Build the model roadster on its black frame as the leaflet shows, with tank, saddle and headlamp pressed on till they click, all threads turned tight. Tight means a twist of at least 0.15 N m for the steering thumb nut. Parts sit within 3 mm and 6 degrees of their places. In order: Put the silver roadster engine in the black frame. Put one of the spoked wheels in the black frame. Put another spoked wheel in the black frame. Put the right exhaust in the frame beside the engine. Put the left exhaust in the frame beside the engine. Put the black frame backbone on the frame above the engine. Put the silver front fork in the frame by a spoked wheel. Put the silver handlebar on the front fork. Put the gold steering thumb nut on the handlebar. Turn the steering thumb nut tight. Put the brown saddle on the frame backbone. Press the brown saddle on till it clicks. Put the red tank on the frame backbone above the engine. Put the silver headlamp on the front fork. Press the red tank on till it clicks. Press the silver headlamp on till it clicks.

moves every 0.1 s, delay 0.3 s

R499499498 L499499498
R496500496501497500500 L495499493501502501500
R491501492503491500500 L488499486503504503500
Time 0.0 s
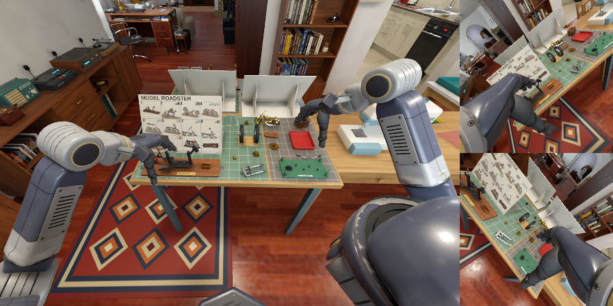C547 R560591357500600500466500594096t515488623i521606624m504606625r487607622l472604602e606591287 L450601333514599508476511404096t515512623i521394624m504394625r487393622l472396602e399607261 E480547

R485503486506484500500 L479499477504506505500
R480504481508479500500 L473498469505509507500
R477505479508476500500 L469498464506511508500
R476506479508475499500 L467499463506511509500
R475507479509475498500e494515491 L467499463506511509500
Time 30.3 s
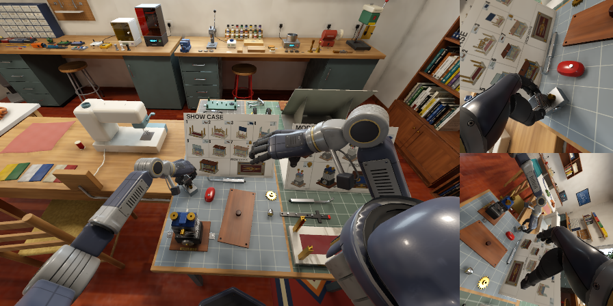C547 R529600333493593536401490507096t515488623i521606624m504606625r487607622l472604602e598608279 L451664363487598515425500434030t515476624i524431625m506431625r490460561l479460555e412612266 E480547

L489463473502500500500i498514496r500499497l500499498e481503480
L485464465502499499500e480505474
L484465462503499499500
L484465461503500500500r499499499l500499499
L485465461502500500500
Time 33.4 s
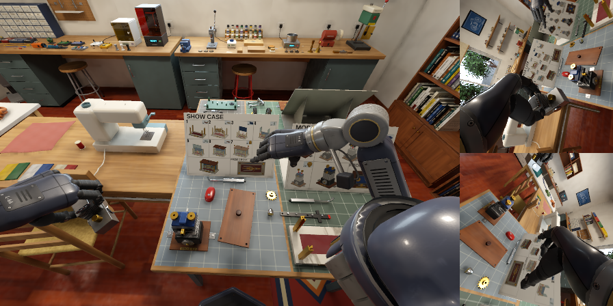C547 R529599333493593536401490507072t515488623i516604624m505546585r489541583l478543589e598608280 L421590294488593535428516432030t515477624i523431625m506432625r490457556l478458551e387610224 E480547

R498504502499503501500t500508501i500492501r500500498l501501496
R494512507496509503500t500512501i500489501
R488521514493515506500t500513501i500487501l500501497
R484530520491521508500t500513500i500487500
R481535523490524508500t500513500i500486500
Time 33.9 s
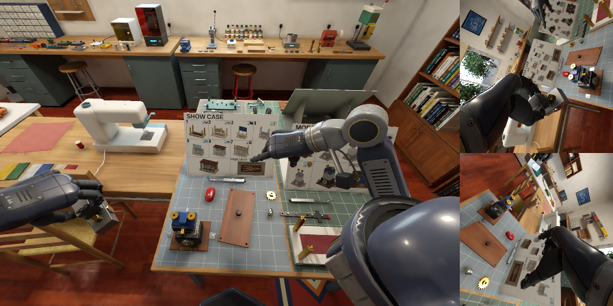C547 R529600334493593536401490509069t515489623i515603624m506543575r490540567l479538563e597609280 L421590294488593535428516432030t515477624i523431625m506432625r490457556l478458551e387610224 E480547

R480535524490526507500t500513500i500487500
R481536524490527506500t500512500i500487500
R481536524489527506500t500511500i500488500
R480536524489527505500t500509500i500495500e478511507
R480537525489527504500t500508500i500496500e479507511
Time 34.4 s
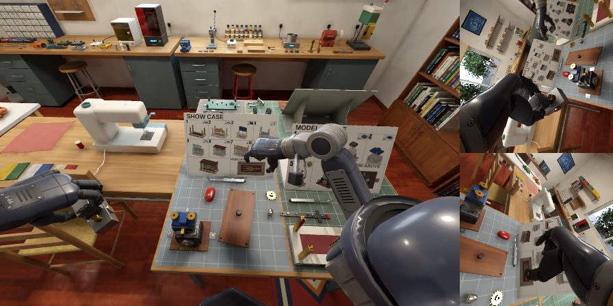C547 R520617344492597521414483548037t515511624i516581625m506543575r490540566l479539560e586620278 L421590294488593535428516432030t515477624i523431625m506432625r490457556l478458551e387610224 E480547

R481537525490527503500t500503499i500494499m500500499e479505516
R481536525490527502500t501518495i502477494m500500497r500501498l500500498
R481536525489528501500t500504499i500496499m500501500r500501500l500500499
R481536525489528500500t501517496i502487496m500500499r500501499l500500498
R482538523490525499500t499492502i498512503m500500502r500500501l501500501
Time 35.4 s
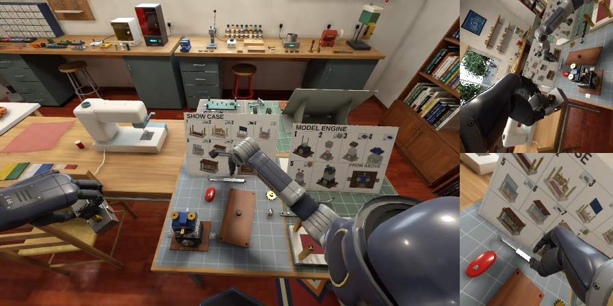C547 R499659370490599487495512599009t515530623i515564624m506543574r490540565l479539559e562623296 L421590294488593535428516432030t515477624i523431625m506432625r490457556l478458551e387609224 E480547

R501501499
hold
hold
hold
R502510498
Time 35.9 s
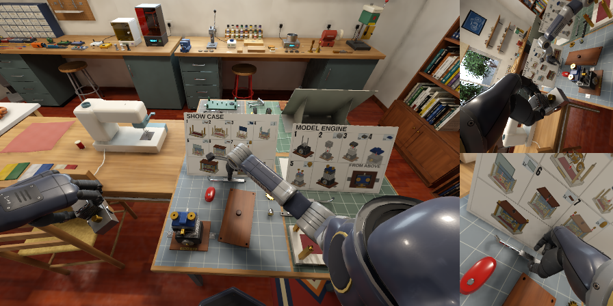C547 R498667372489598486502514599016t515525624i515568625m506543575r490540566l479539560e560623297 L422590294488593535428516432030t515477624i523431625m506431625r490457556l478458551e387609224 E480547

R503520496
R503521497
R502516499
R500508499
hold
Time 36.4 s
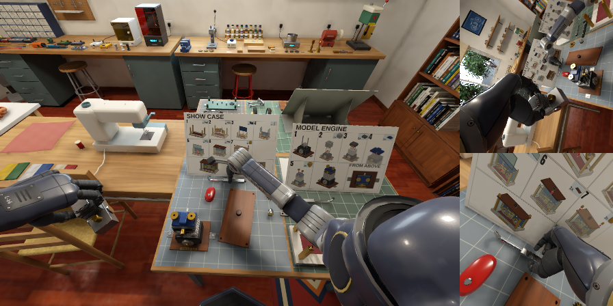C547 R499674371489598486502514599016t515525624i515568625m506543575r490540566l479539560e559625295 L422590294488593535428516432030t515477624i523431625m506431625r490457556l478458551e387609224 E480547

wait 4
R501499500
hold
hold
Rt500504500i500497500
Rt500505500i500496500
hold
Rt500504500i500496500
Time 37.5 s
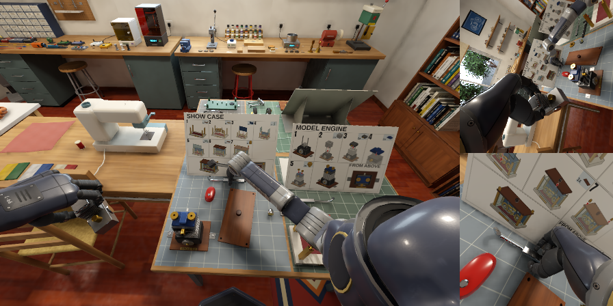C547 R499676371489598486502514599015t515526624i515567625m506543574r490540566l479539560e559625294 L422590294488593535428516432030t515477624i523431625m506431625r490457556l478458551e387609224 E480547

Rt500503500i500496500
Rt500503500i500496500
Rt500503500i501495500
Rt500499500i500499500
Rt500507498i501493498m500500499r500500499l500500499
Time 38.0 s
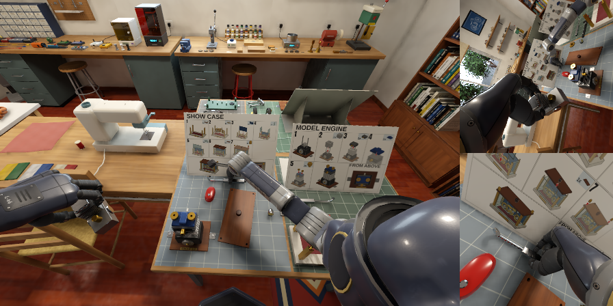C547 R499676371489598486502514599006t515532624i515562625m506543574r490540566l479539560e559625294 L422590294488593535428516432030t515477624i523431625m506431625r490457556l478458551e387609224 E480547

Rt501514496i502486495m500500497r500500497l500500497
R501498499t502520493i503482493
R501490499i503482493m500500497r500500497
R502480499t502519493i503481492m500500497r500500497l501501498
R503473497501497500500m500500497l501501498e506495504
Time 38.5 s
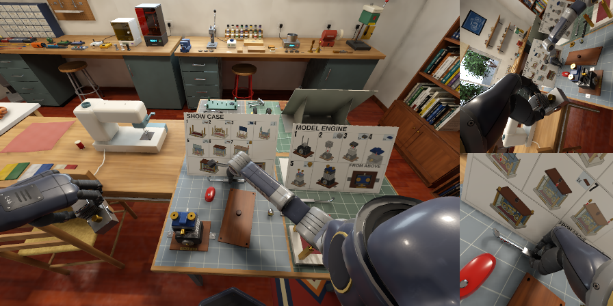C547 R499676371489598486502514599003t515534624i516559625m507543572r490540564l479539557e559625294 L422590294488593535428516432030t515477624i523431625m506431625r490457556l478458551e387609224 E480547

R505468494503494500500m500500497r500500497l501501498e510497500
R510464487506487501500m500500497r500500497l500500498e515502488
R515461480509481501500e519506477
R518459477510477501500m500500497r500501497l500500498
R519460475511474500500
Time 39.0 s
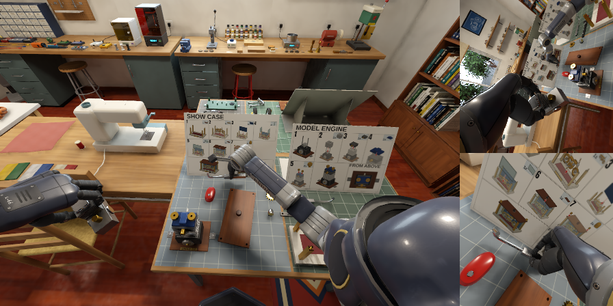C547 R501661368490599490491509599003t515534624i516559625m507544568r490540560l479540554e564625292 L422590294488593535428516432030t515477624i523431625m506431625r490457556l478458551e388610224 E480547

R520460475511473499500m500500497l500501498
R520460475511474498500e521497482
R519461475510474497500m500501498r499501499
R519461475510473497500
R519460475510473496500
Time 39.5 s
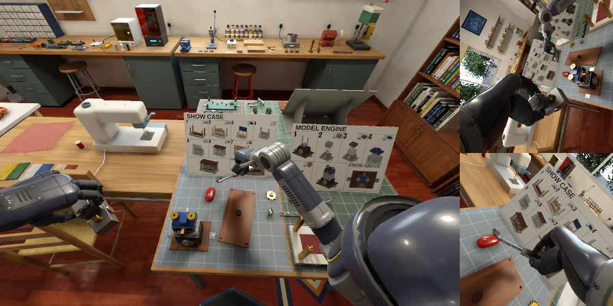C547 R511639356491599508447489584003t515534624i516559625m507544564r490541557l478541551e574627278 L421590294488593535428516432030t515477624i523431625m506431625r490457556l478458551e387610224 E480547

R520460475511474495500
R520460475511474494500
R519460475510474493500
R518461476509476492500e529472510
R518464478509478493500e526472509
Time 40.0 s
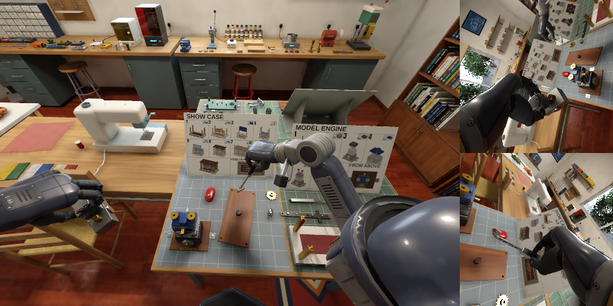C547 R521617344492597525413482545003t515534624i516559625m507545563r490542556l478541551e587620275 L421590294488593535428516432030t515477624i523431625m506431625r490457556l478458551e387610224 E480547

R514472483507482494500
R509480488504488495500
R505489494502494498500
hold
hold
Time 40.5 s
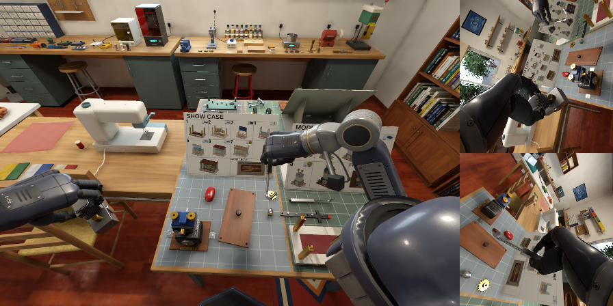C547 R529600334494593537401490509003t515534624i516559625m507545563r490542556l478541551e598608279 L421590294488593535428516432030t515477624i523431625m506431625r490457556l478458551e387609225 E480547

hold
hold
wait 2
R500500498
hold
hold
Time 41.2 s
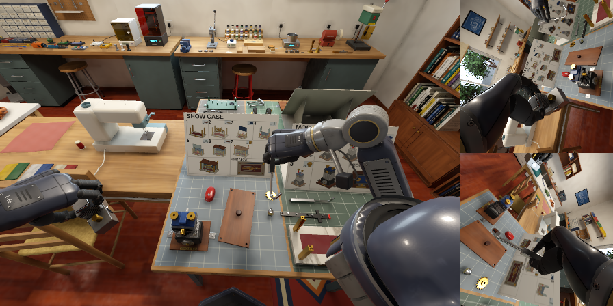C547 R529600333493593537401489507003t515534624i516559625m507545563r490542556l478541551e599607279 L421590294488593535428516432030t515477624i523431625m506431625r490457556l478458551e387609225 E480547

hold
B499499500
B498495498
B496489496
R503499499 B493483495
Rt503518494i503481493r500501499 B490478493
B487473491
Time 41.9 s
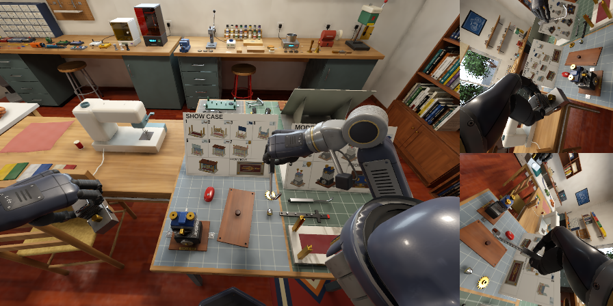C547 R530600333493593537401490507003t515534624i516559625m507545563r490542556l478541551e599608279 L422590294488593535428516432030t515477624i523431625m506431625r490457556l478458551e388609224 E480547

B485468489
B483463488
B481459487
Lt501470490i499513496m500517493 B479454486
B478449485
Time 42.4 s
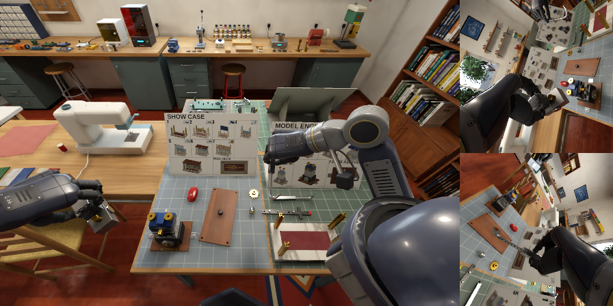C547 R530600333493593537401490507003t516534624i516559625m507545563r490543556l478541551e599608279 L422590294488593535428516432030t515477624i523431625m506431625r490457556l478458551e388609224 E480547

R515500495500500501500 B476446482
B473444481
B471441478
B471439479
B472438479
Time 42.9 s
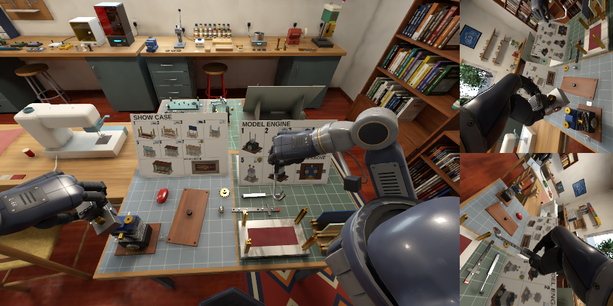C547 R534599334493593537401490507003t516534624i516559625m507545563r490543556l478541551e604609278 L426590294488593536428517432030t514477624i524432625m507431625r490457556l478458551e391609228 E480547

L503501506500500500500 B471437479
L502499498 B470436479
B469435479
B469435479
B470434480
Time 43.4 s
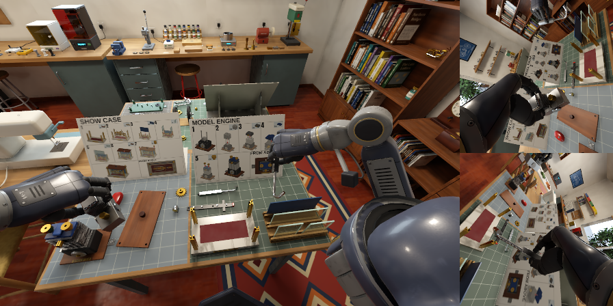C547 R534600335493593536401490507003t516534624i516559625m507545563r490543556l478541551e604609277 L426590295489593535428517432030t514477624i524432625m507431625r490457556l478458551e392609227 E480547

L500500496 B471434480
B470435477
Lt503470490 B471440479
B473444481
B475447482
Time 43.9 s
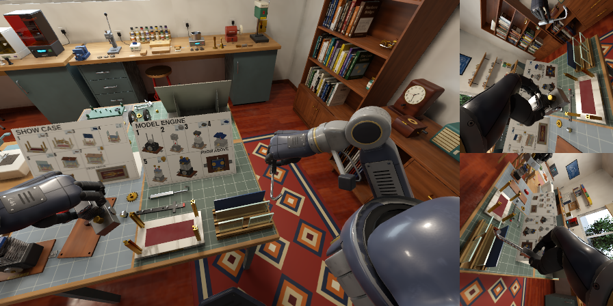C547 R530600333493593536401489507003t516534624i516559625m507545563r490543556l478541551e592609278 L422589293488593536428516432030t514477624i524432625m507431625r490457556l478458551e381611223 E480547

B477449483
B478452484
B479456485
B481460487
B484464489
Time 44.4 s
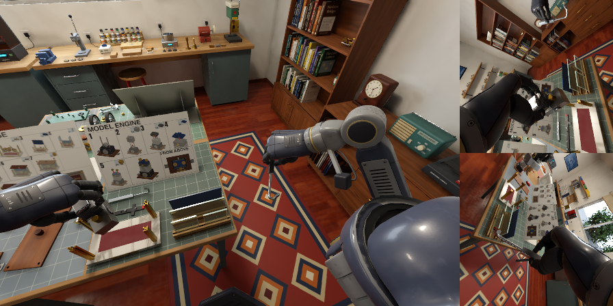C547 R529600333493593536401490507003t516534624i516559625m507545563r490543556l478541551e596609279 L421590294489593535428517432030t514477624i524432625m507432625r490457556l478458551e385611223 E480547

B487469490
B490475491
B492480493
Lt504470490 B495485494
B497490496
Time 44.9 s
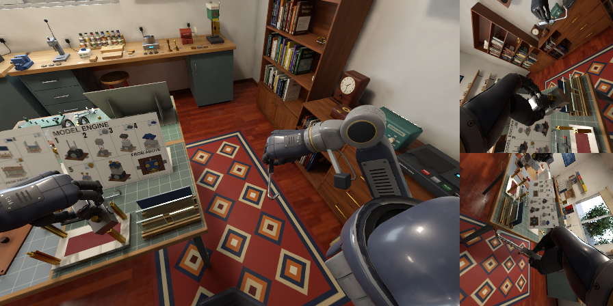C546 R528600335493593537401489507003t516534624i516559625m507545563r490543556l478541551e594608283 L420589295488593536428517432030t514477624i524432625m507432625r490457556l478458551e384611227 E480547

hold
B500497503
B500494509
B499489516
B499484522
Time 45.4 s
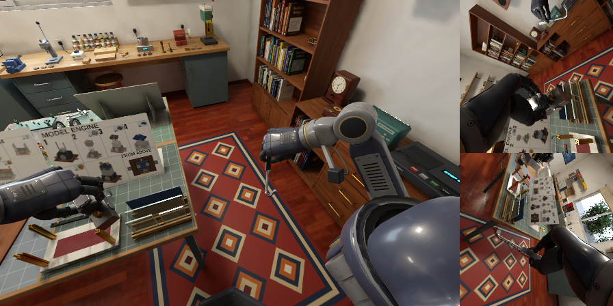C546 R527600338493593536401490507003t516534624i516559625m507545563r490543556l478541551e596607286 L419590298488593535428517432030t516477624i524432625m507432625r490457556l478458551e386611230 E480547

B500478529
B500474536
B501470542
B502466548
B504462554
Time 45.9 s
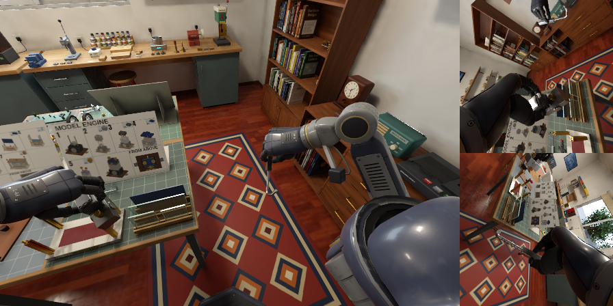C546 R528600338493593537401490507003t516534624i516559625m507545563r490543556l478541551e597608287 L420590299488593535428517432030t516477624i524432625m507432625r490457556l478458551e387611231 E480547

B504459559
B503455563
B502451566
B502449569
Rt501518494i504481492 B502447573
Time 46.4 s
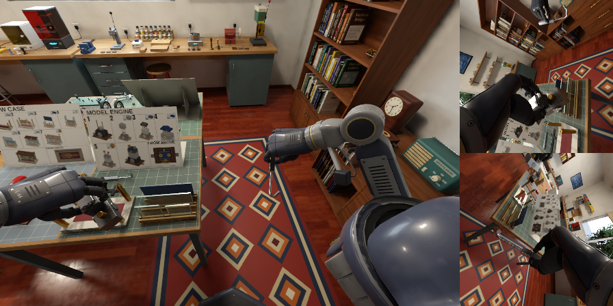C546 R531600337493593537401490507003t516534624i516559625m507545563r490543556l478541551e600609280 L423590297489593536428517432030t516477624i524432625m507432625r490457556l478458551e388610232 E480547

B503445576
B504443579
B505442581
B505441582
Rt504519493 B506439582
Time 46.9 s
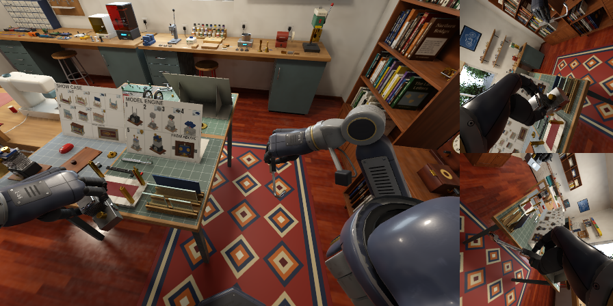C546 R531600337493593537401490507003t514534624i518559625m507545563r490543556l478541551e599609279 L423590297488593536428517432030t516477624i524432625m507432625r490457556l478458551e386610233 E480547

B505439583
Rt506519493 B504440583
B504442582
B504443580
B504444578
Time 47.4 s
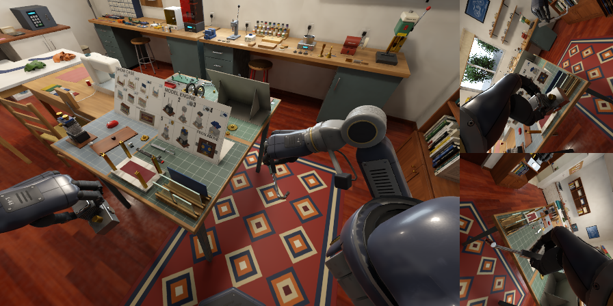C547 R529600334493593536401490507003t514534624i519559625m507545563r490543556l478541551e598609279 L421590294488593535428517432030t516477624i524432625m507432625r490457556l478458551e388611224 E480547

B503445576
B503448573
B503450569
Rt505519493i500481492 B503453565
B503456561
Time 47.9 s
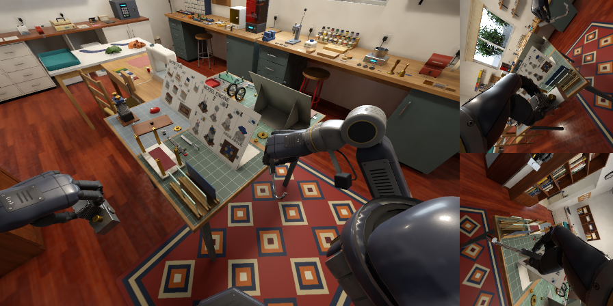C547 R529601334493593536401490507003t515534624i519559625m507545563r490543556l478541551e598609279 L421590294488593535428517432030t516477624i524432625m507432625r490457556l478458551e387611224 E480547

Lt501470490i499512497m498517493 B502460556
Ri503482493 B502463551
B501467545
Rt500519493 B501472539
B501476533
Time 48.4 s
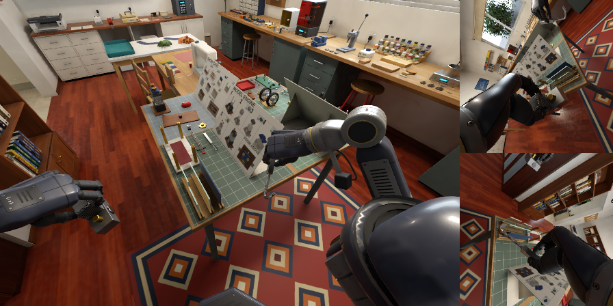C547 R529600334493593536401490507003t519534624i516559625m507545563r490543556l478541551e598609279 L421590294488593535428517432030t516477624i524431625m505432625r490457556l478458551e388611224 E480547

B501481527
B500486520
B500490513
Rt499518494 B500495507
B500498502
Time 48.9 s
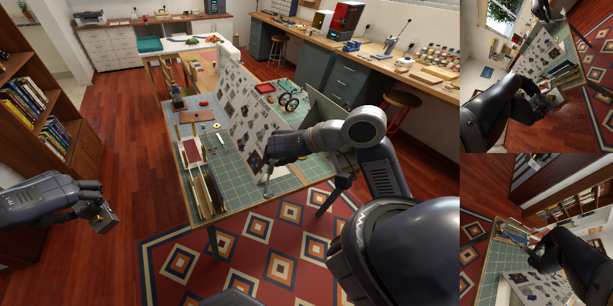C547 R529600333493593536401490507003t519534624i516559625m507545563r490543556l478541551e598609277 L421590294488593535428517432030t515477624i524431625m505432625r490457556l478458551e387611224 E480547

B500496500
B500492500
B500488500
B500484499
B500480499
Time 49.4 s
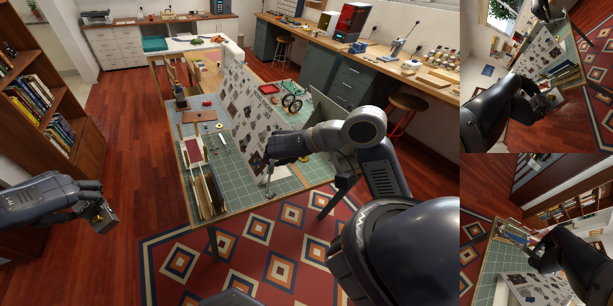C547 R530600334493593537401490507003t518534624i516559625m507545563r490543556l478541551e600609279 L422590294489593535428517432030t515477624i524431625m505432625r490457556l478458551e389611224 E480547

B500477500
Rt499519493 B500473500
B500469500
B500466500
B500462500
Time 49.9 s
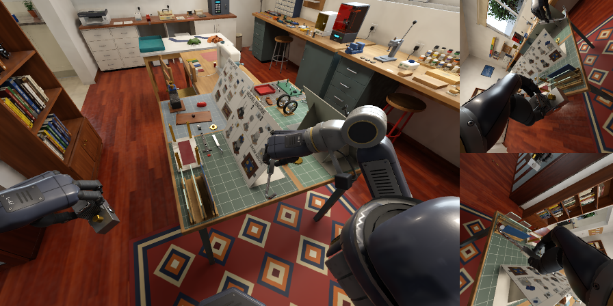C547 R529600334493593536401490507003t517534624i516559625m507545563r490543556l478541551e599609279 L422590294488593535428517432030t515477624i524431625m505432625r490457556l478458551e388611224 E480547

B500459500
B500456499
Lt500470490 B500453499
B500450500
B500447500
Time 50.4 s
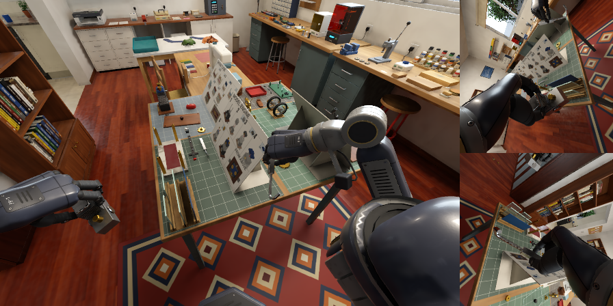C547 R529600334493593536401490507003t515534624i516559625m507545563r490543556l478541551e599609279 L421590294488593535428517432030t515477624i524431625m505432625r490457556l478458551e388611224 E480547

B500445499
B500442499
B500440500
B500438500
B500437500
